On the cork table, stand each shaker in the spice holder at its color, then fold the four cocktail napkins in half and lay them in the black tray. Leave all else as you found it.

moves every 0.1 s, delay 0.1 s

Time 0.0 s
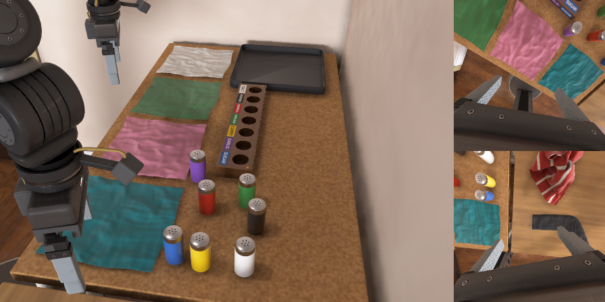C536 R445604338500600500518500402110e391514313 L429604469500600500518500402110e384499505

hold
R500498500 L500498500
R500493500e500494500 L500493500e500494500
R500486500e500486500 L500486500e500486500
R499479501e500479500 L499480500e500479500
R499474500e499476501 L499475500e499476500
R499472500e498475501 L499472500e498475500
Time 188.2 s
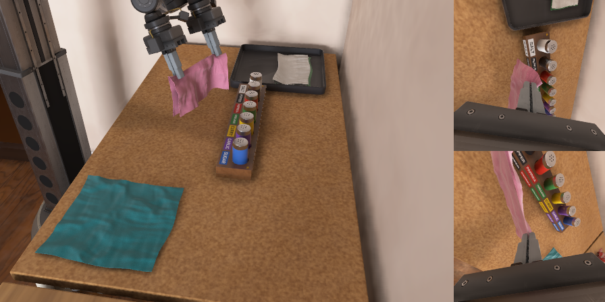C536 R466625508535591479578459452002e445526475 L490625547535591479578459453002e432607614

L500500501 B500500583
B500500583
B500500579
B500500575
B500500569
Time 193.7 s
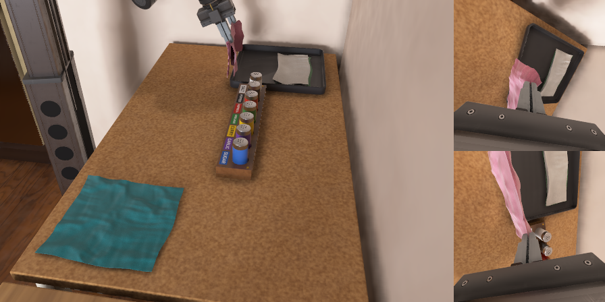C536 R499625565541591497591459493002e496526526 L502625610541591498591459493002e421607644

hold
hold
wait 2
R506500501 L506500501
R512501503500501500500 L513501503500501500500
R520502505 L522502505
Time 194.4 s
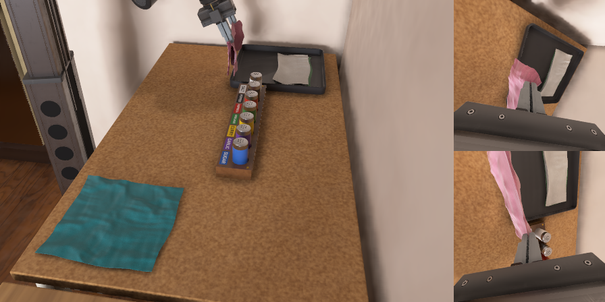C536 R501625566541591497591459492002e496526525 L504625611541591497591459493002e422607642

R523503506500502500500 L527502506500502499500
R526502507500502499500 L529502506500502499500
R526502507500502499500 L529502506500502499500
R526502508 L529502507500502499500
R526502507500502499500 L529502507
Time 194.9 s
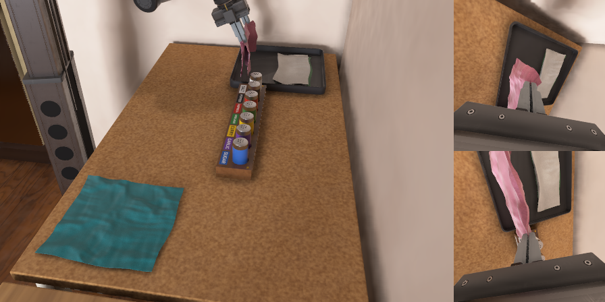C536 R513626569541591495590458490002e496527525 L518626613541591495590458490002e428606630

R526502507 L529502507500502499500
R526502507500502499500e498499507 L529501507
R526502508 L528502507500502499500
R526502508500502499500 L528501507500502499500
R525502508 L528502506500502499500
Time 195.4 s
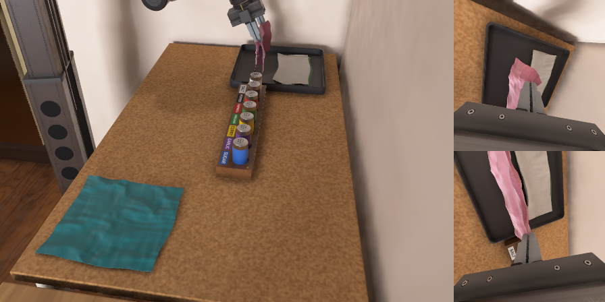C536 R525627572542590494590457487002e495528528 L531627617542591494590458487002e437601620

R525502507500502499500 L529502506500502499500
R526502507 L529502506500502499500
R526502507500502499500 L528502506
R520502506e496511506 L522501505501501499500
R513501504e497510503 L515501503500501499500
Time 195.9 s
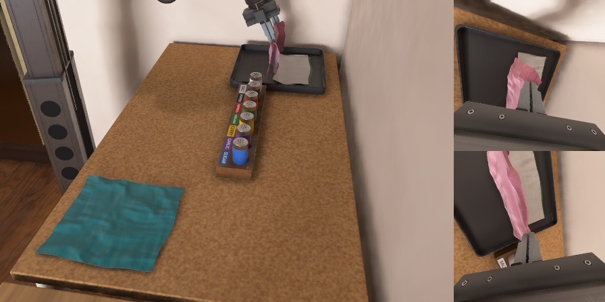C536 R537628576543590492589457484002e493532533 L545629619543590493589457485002e447594616

R506501501 L507500502
hold
hold
hold
hold
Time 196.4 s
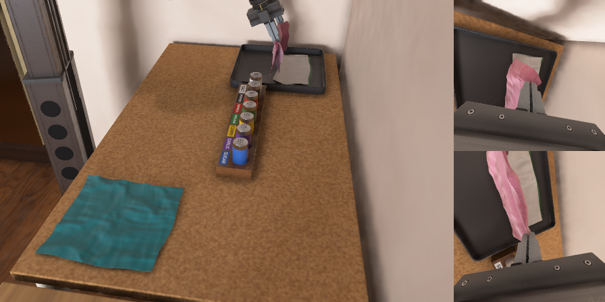C536 R539629576543590492589456484002e492533533 L547628620543590492588456484002e448592615

hold
hold
hold
hold
hold
